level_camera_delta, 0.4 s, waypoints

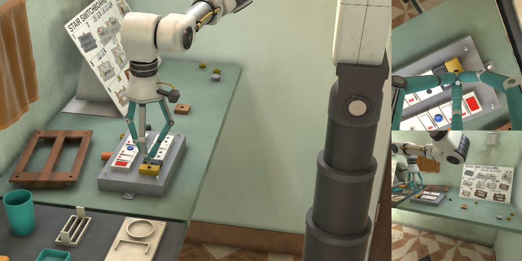R -112 695 1121, 0 100 -1, -93 0 -38, 3, tips 0 -6 199, 7 4 199, -7 4 199. Base. Camera 779, 0 49 87, 100 1 0

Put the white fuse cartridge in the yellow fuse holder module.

R499507501501500500503t500511496i483491492m516490493 B500500500
